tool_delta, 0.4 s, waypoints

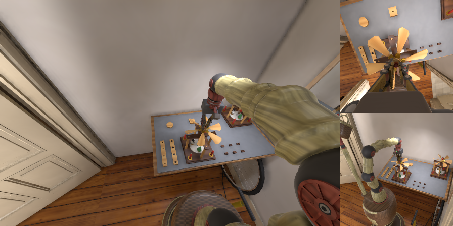R 207 525 406, 0 100 1, 100 0 -3, 13. Base. Camera 825, 0 72 69, 100 0 0

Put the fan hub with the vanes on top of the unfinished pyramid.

R500500514500500503487 B500500500
